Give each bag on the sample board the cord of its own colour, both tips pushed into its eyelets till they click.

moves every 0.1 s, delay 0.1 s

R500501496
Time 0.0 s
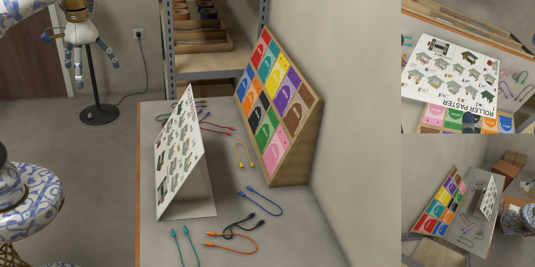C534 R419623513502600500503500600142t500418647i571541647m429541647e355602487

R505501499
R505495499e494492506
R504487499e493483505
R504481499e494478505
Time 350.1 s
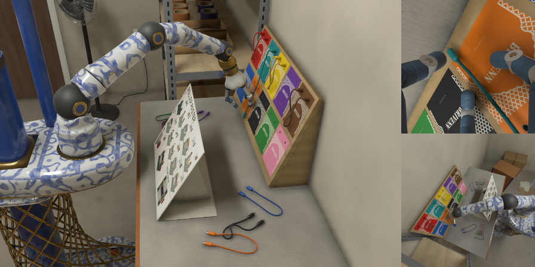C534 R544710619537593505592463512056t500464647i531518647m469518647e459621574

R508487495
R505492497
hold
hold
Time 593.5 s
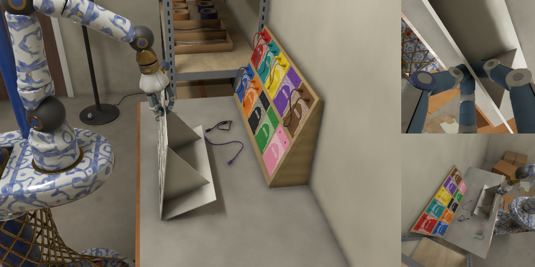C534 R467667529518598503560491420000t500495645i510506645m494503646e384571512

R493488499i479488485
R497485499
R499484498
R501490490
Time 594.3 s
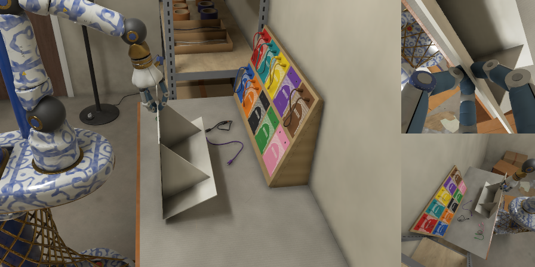C534 R464659521517598503560492420000t500495645i510506645m494503646e377572514

R502500465
R502500465
R502499465
R502499465
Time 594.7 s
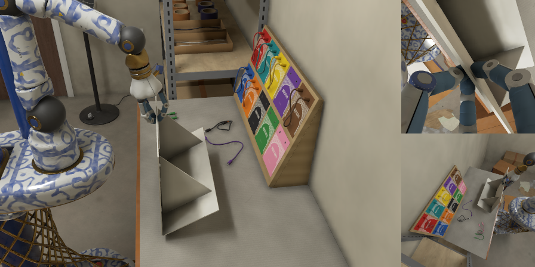C534 R465659505517598503560492420000t500495645i510506645m494503646e378572512

R502499465
R502499465
R501499465
R501499465
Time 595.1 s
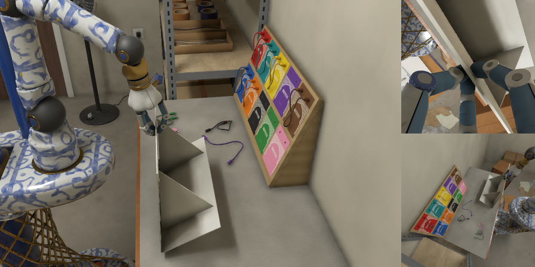C534 R466659489517598503560492420000t500495645i510506645m494503646e382571510

R502499465
R502499465
R502499465
R502499465
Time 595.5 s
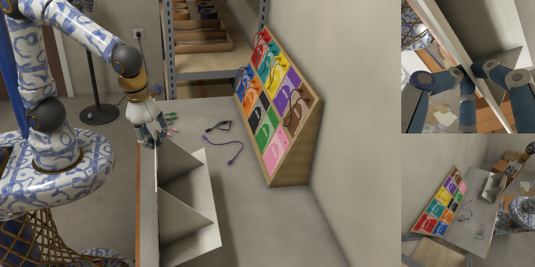C534 R467659473517598503560492420000t500495645i510506645m494503646e388571506

R502499465
R502499466
R502499466
R501499465
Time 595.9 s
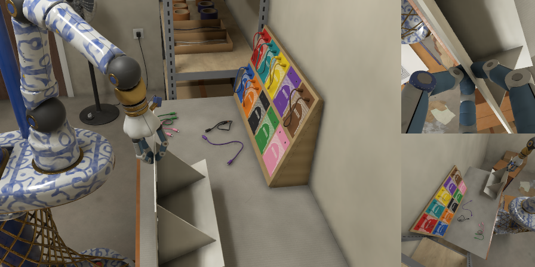C534 R469659458517598503560492420000t500495645i510506645m494503646e394572500

R502499465
R502499465
R502500466
R501500472
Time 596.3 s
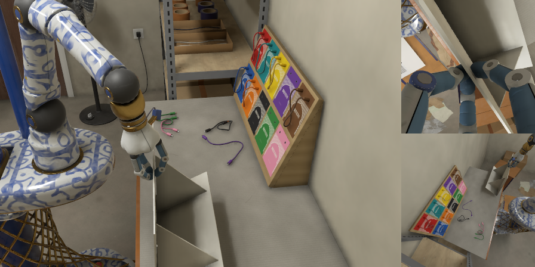C534 R470659442517598503560492420000t500495645i510506645m494503646e402574493

R501500480e505504487
R500505490
R500511497
R503513501
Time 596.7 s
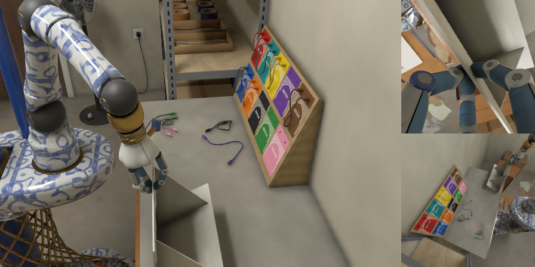C534 R470660432517598503560492420000t500495645i510506645m494503646e405576487

R505511501
R510507501
R515505503
R521504503
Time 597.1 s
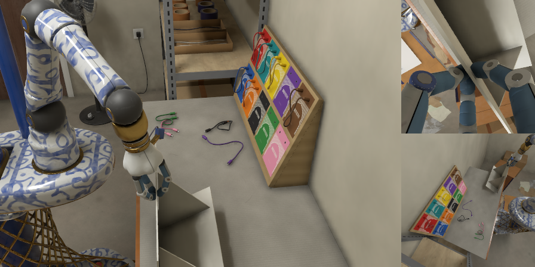C534 R473666433517598503560492420000t500495645i510506645m494503646e408577485

R524504503499499499500
R526506504
R526509504
R526511504
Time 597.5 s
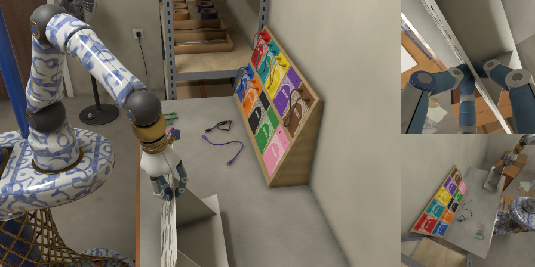C534 R483667434517598502560491421000t500495645i510507646m493503646e414580483

R524512504501500500500
R520512504500500504500
R516510503499500508500i477485483
R509508502499500506500
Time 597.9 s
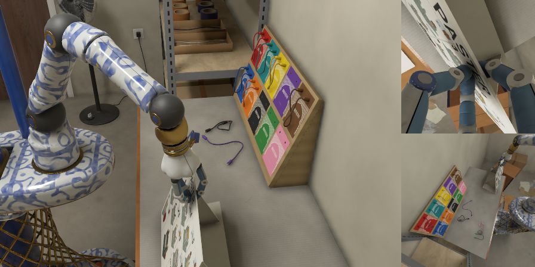C534 R494671435515599502561492421001t500496645i511508647m493503646e422585480

R502505502500500502500
hold
R498504501
R500499500500500500500
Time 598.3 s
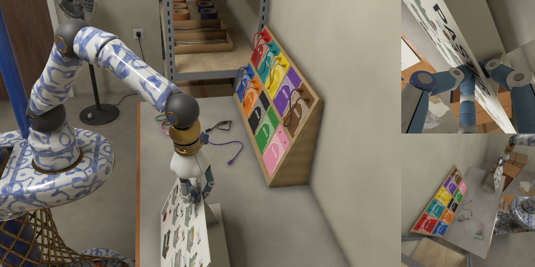C534 R496671436509600500561495421001t500496645i511508647m493503646e426587480

R500499500
hold
hold
R500499500
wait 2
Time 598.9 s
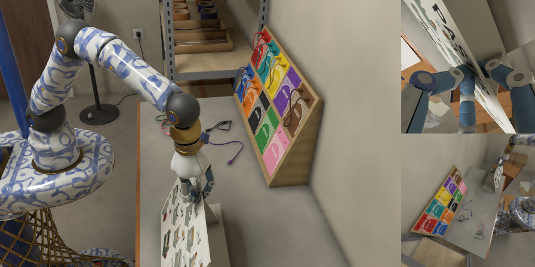C534 R496671436509600500561495421001t500495645i511508647m493503646e426587480

Rt500515490m522489483
hold
R499502500t500510492i481488486m517492486
R498505500501500500500t500495497i494495494m502501495
R498506500t500479501i508504499m485511501
Rt500475503i513506501m481514503
Ri515507502m480515504
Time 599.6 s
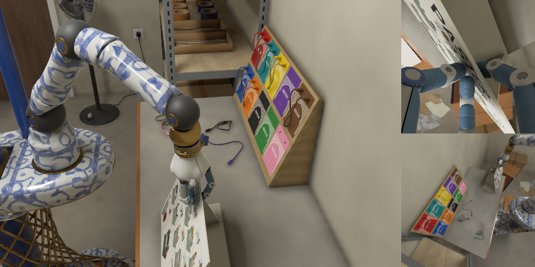C534 R496673436508600501561496421016t500483644i514509645m487507644e427587480

Rt500492501i512506501m490506501
Rm497501500
Rt500501500m501499500
Rm502499500
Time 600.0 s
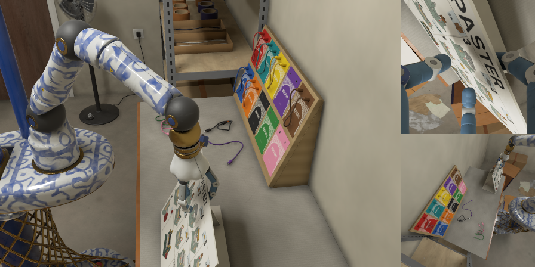C534 R496673436509600501561496421047t500470646i529517647m473516647e426587480

Ri498499500m501499500
Ri497498500m501499500
Ri496497500
Rt500501501i495497500m501499500
Rt500501500i495497499
Rt500501500
Ri496498499
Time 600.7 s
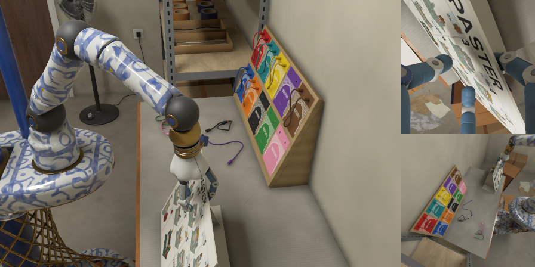C534 R496673436509600501561496421042t500472647i526515647m476515647e426587480

Ri497498499
hold
hold
hold
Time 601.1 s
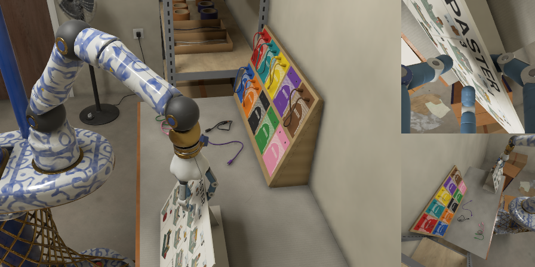C534 R496673436509600501561496421040t500472646i524514646m476514647e426587480

Ri498499500
R500500500
hold
Ri499499500
R499498500
R499497500
R499494500
R499489500
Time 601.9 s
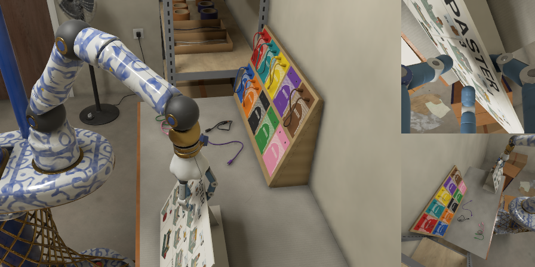C534 R496672436509600501561496421040t500472646i524513647m476514647e426587480

R499484500i500500499
R498480500
R498476500
R497473500
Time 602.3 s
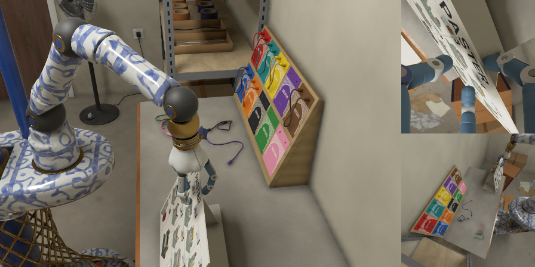C534 R495666436509600501561496421040t500472646i524514646m476514647e425586481

R498480500
hold
R500499500i501501501
hold
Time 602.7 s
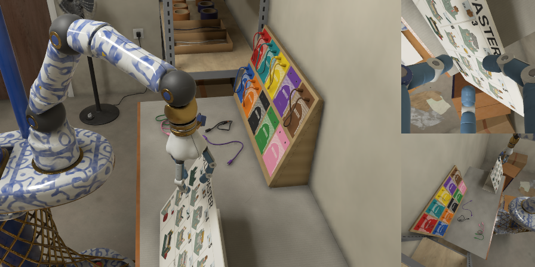C534 R494658436509600501561496421039t500472646i524513646m476514647e423585482

R500499500
R499492501t500505500i495497500m504497500
R498481502
R497476516t500505500i495497500m504497500
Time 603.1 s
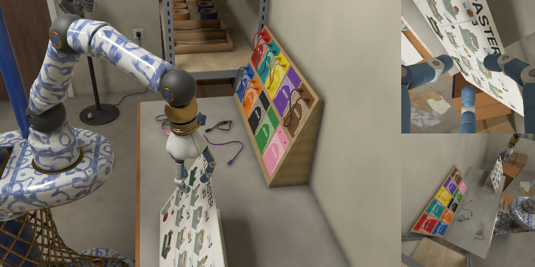C534 R494656436509600501561496421038t500473646i524514647m476514647e423585482

R497479536t500505500i495497500m504497500
R499489549503500500500t500501500i499499500m501500500
R503502552506499501500t500509496i487493494m512493494
R506512552508498503500t500502500i499499500m503499500
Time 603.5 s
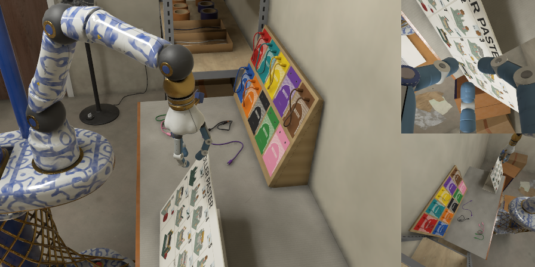C534 R493648450509600503561496421026t500479646i518510647m481511647e417580489

R506516552510498503500t500507498i491495496m509495496
R506517552510499503500t500512494i484491490m515491491
R506518552509499504500t500497502i504502502m497502502
R507518553508498504500
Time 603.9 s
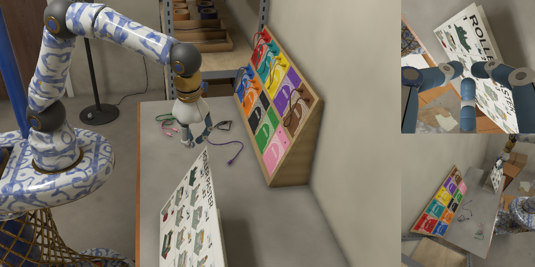C534 R495654473505599515562509422004t500488643i507504642m492505642e418579493

R507518552508498503500
R507518552508498503500t500497501
R507518551507498504500
R507520551507499505500
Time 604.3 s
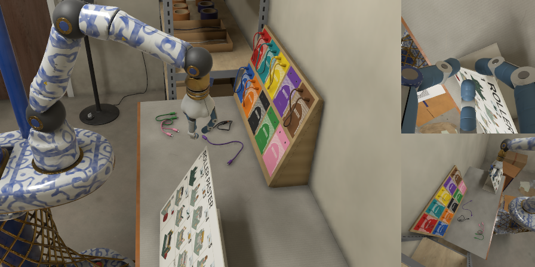C534 R498663497498596527564522426021t500481647i516509647m484509646e422581496

R507523550507500505500
R506526548506500506500
R506529546505500507500
R506531545505501507500
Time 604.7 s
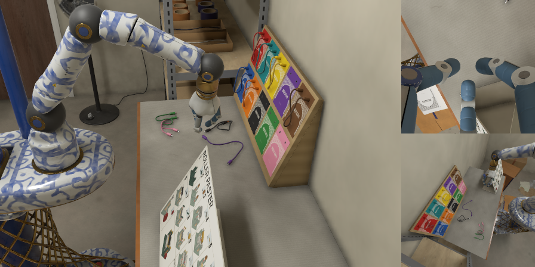C534 R500673520489593535562534429022t500481647i517509647m484510647e431586500

R506532545505501506500
R506532545504501506500
R506532545504502506500e526525510
R506533545504502505500
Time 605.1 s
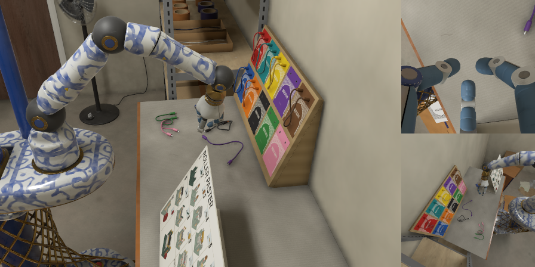C534 R503687541479589541557545431022t500481647i517509647m484510647e444595505

R506532544503502504500
R506532545503502504500
R506532545503503503500
R507533544502504503500
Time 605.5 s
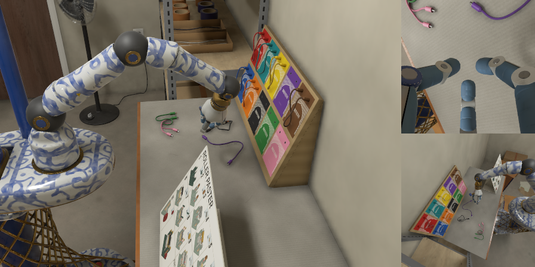C534 R505702561473585546551553432022t500481647i517509647m484510647e454608512

R506533544501505504500
R504530534501504503500
R502526516
R501517504500502499500
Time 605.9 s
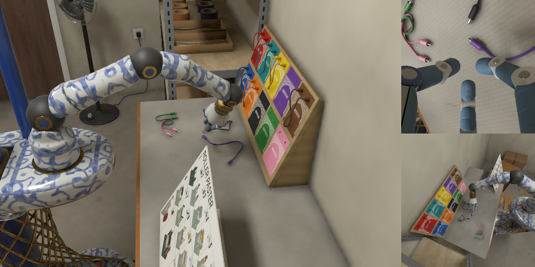C534 R507716580470582549543557430022t500481647i517509647m484510647e461623522

R501507500
hold
hold
R500501500501499501500
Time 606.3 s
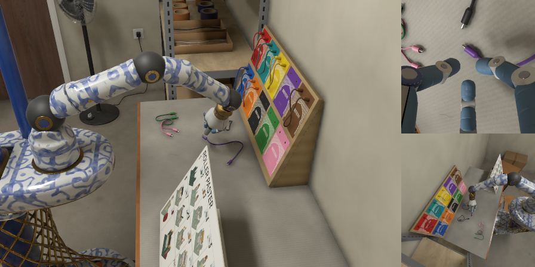C534 R507721581471582549542557430022t500481647i517509647m484510647e462626522

R498510506506497504500
R496521511510495506500
R496525513511495507500
R495523512510496507500
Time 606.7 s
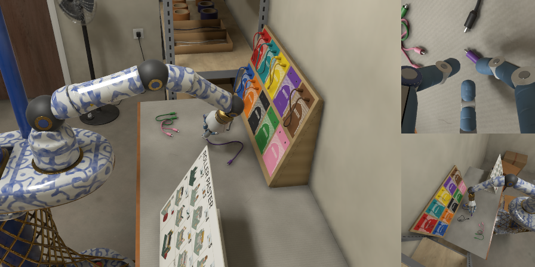C534 R506725583464576554542565436022t500481647i517509647m484510647e465634522

R496518508506498504500
R497512505503499501500
R498506503
hold
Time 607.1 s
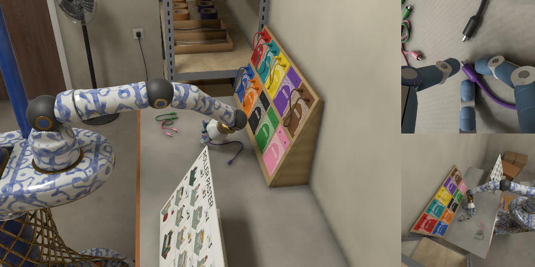C534 R504732587457568559540573445020t500481647i516507646m484508646e467648522

Ri501504501
Ri501505501m499505501
Rt500506500i490497500m510497500
Ri486495497m514495497
Rm513496497
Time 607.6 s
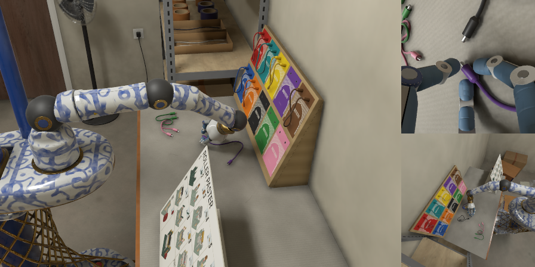C534 R504733588457568560540573445017t500482647i514506646m485506646e467648522

Rt500501500i491501498m508501498
hold
Rm508503498
Ri492502497
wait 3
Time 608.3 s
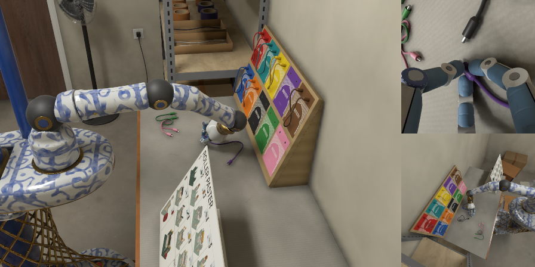C534 R504733588457568560540574445009t500486647i511503647m489503647e467648522

R500498500
R500494500
R500489499
R500487499
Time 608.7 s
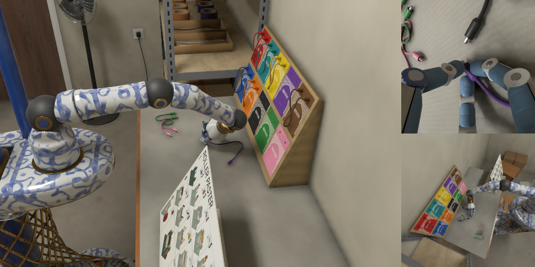C534 R504731588457568560540573445010t500486647i511505647m489505647e467647522

R500486500
R500486500
R500491500
hold
